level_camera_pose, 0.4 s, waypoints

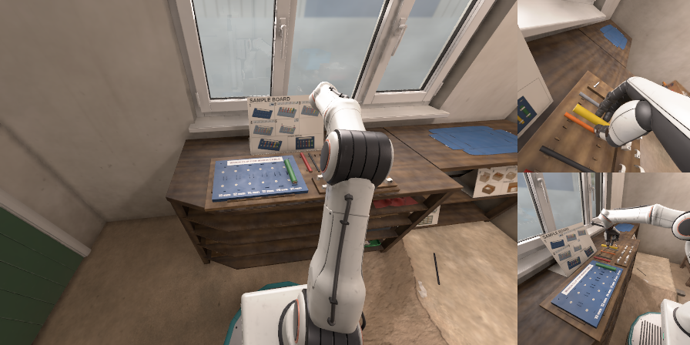R 369 478 696, 0 100 0, 99 0 12, 14, tips 21 49 176, 34 84 178, 9 85 177, -14 60 80, -31 60 73. Base. Head -7 42. Camera 578, 0 67 74, 100 0 0
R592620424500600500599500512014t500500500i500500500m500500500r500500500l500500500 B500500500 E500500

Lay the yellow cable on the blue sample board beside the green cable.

R568619415501600500599499512000t501511497i499494498m499495498r500502499l500500499
